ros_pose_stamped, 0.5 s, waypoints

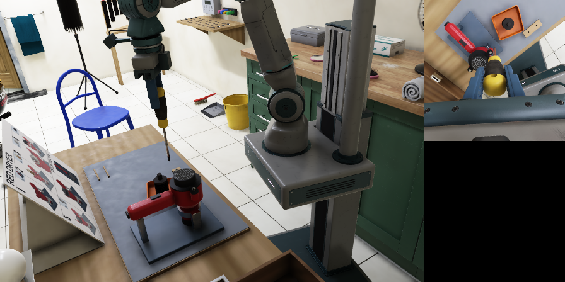R 472 159 350, 0 -2 -100, -37 -93 1, 31. Base. Camera 514 949 647, -18 -86 -48, -96 25 -9
pose: {position: {x: 0.4722, y: 0.1593, z: 0.3500}, orientation: {x: 0.982, y: -0.187, z: 0.002, w: 0.008}}
gripper: {position: 0.0312}
base: {forward: 0.0000, left: 0.0000, turn_left: 0.000}

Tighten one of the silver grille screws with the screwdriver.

pose: {position: {x: 0.4576, y: 0.1797, z: 0.3580}, orientation: {x: 0.993, y: -0.114, z: 0.000, w: 0.005}}
gripper: {position: 0.0217}
